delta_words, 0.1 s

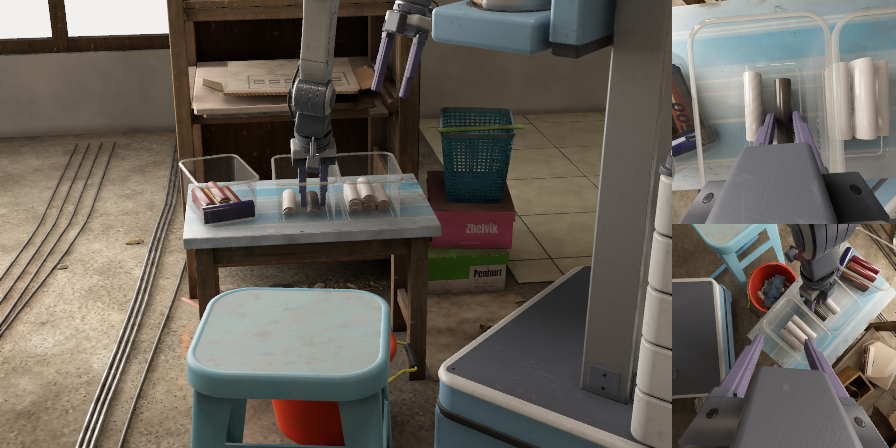R 96 452 1784, -25 94 -24, -68 0 73, 60. L -54 671 1782, -4 94 34, 99 0 11, 25. Camera 1044, 0 38 93, 100 1 0

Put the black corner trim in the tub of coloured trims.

R right 0 L up 39 near 3 tipaway 0 close 5
